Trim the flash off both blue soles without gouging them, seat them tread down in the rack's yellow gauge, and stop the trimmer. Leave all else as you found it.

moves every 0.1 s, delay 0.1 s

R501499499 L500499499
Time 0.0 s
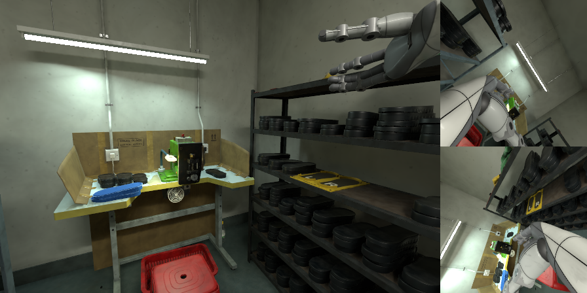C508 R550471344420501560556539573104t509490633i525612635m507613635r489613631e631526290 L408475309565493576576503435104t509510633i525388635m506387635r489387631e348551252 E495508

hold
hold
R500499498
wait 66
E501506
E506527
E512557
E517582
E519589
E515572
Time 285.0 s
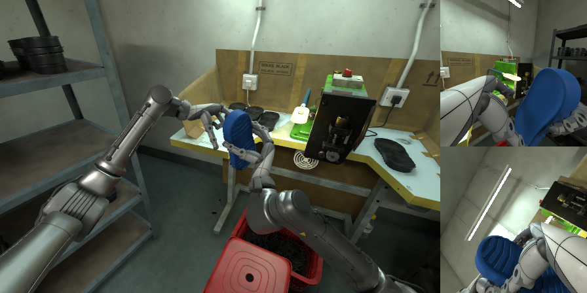C532 R514569376436473572577469556080t510497635i525594636m507594635r489596631e596627287 L507577389563570467431530434104t509510633i525389635m507387635r489457571e420589322 E500532

Rt491527501
Rt491527501
Rt491527501
Rt491527501
Rt491527501
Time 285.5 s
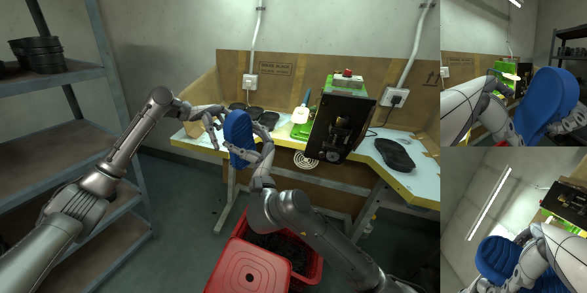C532 R514569376436473572577469556080t510497635i525594636m507594635r489596631e596627287 L507577389563570467431530434104t509510633i525389635m507387635r489457571e420589322 E500532

Rt491527501
Rt491527501i500483499
Rt491527501
Rt491527501
Rt491527501
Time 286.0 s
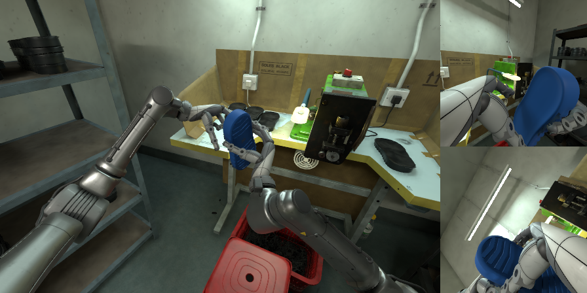C532 R515569376436473572577469556080t510497635i526593636m507594635r489596631e596627287 L507577389563570467431530434104t509510633i525389635m507387635r489457571e420589322 E500532

Rt491527501
Rt491527501
Rt491527501
Rt491527501
Rt491527501
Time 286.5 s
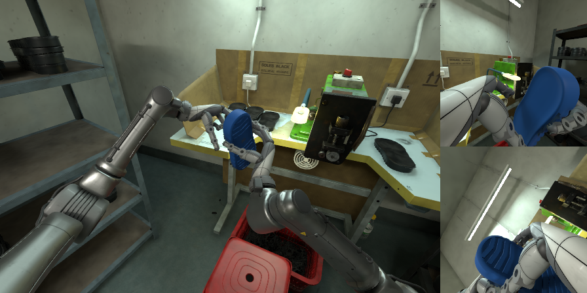C532 R515569376436473572577469556080t510497635i526593636m507594635r489596631e596627287 L507577389563570467431530434104t509510633i525389635m507387635r489457571e420589322 E500532

Rt491527501 L500499498
Rt491527501 L501500497
Rt491527501 L503501495
Rt491527501 L506502493
Rt491527501 L508502491
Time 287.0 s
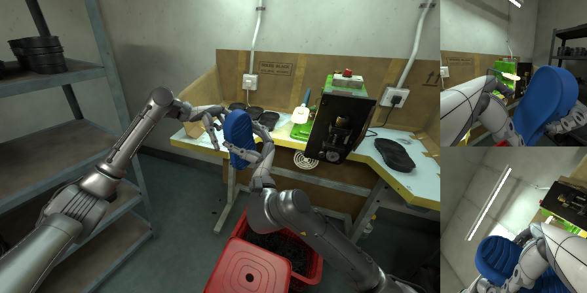C532 R515569376436473572577469556080t510497635i526593636m507594635r489596631e596627287 L508577389563570467431530434104t509510633i525389635m507387635r489457571e420590321 E500532

Rt491527501 L508503490
Rt491527501 L509503490
Rt491527501 L509504489501500501500
Rt491527501 L509503489
Rt491527501 L507503491
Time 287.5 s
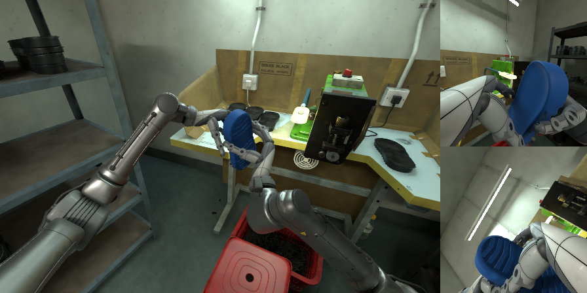C532 R515569376436473572577469556080t510497635i526593636m507594635r489596631e596627287 L512579384562571467431530434104t509510633i525389635m507387635r489457571e420593320 E500532

Rt491527501 L505502494
Rt491527501
Rt491527501
Rt491527501
Rt491527501
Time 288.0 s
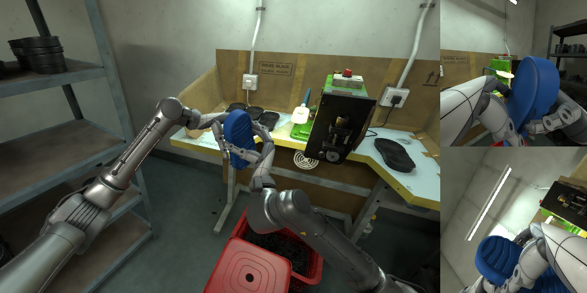C532 R515569376436473572577469556080t510497635i526593636m507594635r489596631e596627287 L515581382562571467431530434104t509510633i525389635m507387635r489457571e421595319 E500532

Rt491526501
Rt491526501 Lt501496501i500501500m500502500
Rt491527501 Lt501493501i500503500m500505500
Rt492527501 Lm500505500
Rt492527501 Lt501496500i500496499m500505500
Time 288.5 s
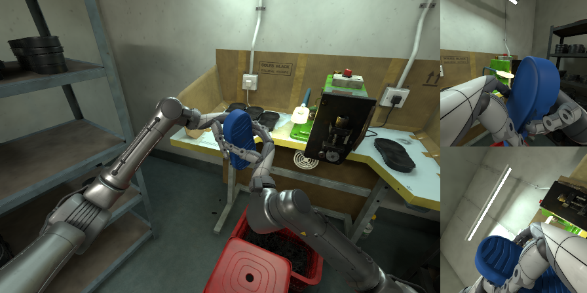C532 R514569376436473572577469556080t510497635i526593636m507594635r489596631e596627287 L514581382562571467431530434100t509506634i525392636m507389635r489457571e421595319 E500532

Rt492527501m500492499 L500499498t501497499m500505500
Rt492527501 Lt501497500m500505500
Rt492527501 Lt501496500m500505500
Rt492527501 Lm500501500
Rt492527501 Lt500485501i500506502m500507500r500500499
